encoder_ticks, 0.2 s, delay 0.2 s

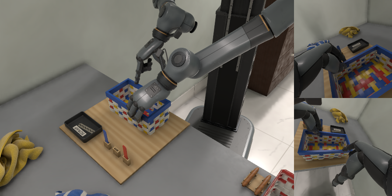R joints -9 24 -35 121 -16 -89 92, 440 -191 108, 10 21 -97, 62 -78 -10, 71, tips 16 -13 122, 29 107 123, 6 44 75, -13 40 67. L joints 70 16 -104 64 29 -18 100, 613 -156 91, -7 -36 -93, -93 37 -7, 0, tips 17 -42 123, 25 -59 124, 6 -58 123, -13 -56 121. Torso joints 753. Camera 1142 182 657, -67 -38 -64, -46 89 -4
1948,2321,1655,3422,1863,1040,3100,71,16,-13,122,29,107,123,6,44,75,-13,40,67,2848,2230,864,2777,2372,1841,3187,0,17,-42,123,25,-59,124,6,-58,123,-13,-56,121,753

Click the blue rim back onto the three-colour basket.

1953,2317,1659,3397,1876,1054,3099,71,16,-13,122,29,105,124,6,43,75,-13,40,67,2841,2205,849,2733,2394,1860,3174,0,23,-81,98,23,-34,112,6,-47,118,-14,-51,119,751
